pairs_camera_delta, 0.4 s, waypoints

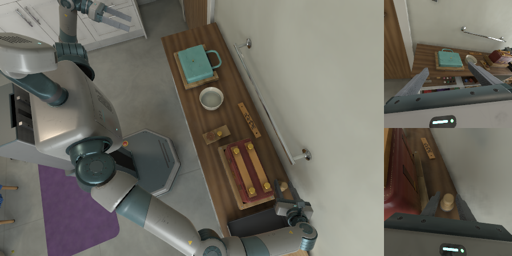R 420 258 906, 13 -44 89, 99 10 -10, 50. L -318 -519 974, 89 20 40, 15 71 -69, 128. Base. Camera 1015, -6 -34 -94

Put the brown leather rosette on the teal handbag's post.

R: position x=-5 y=+11 z=-34 | L: position x=+31 y=+15 z=+15 rotation rx=-4.6 ry=+0.4 rz=+1.5 grip=-6 | base forward=+0 left=+0 turn_left=+0.0
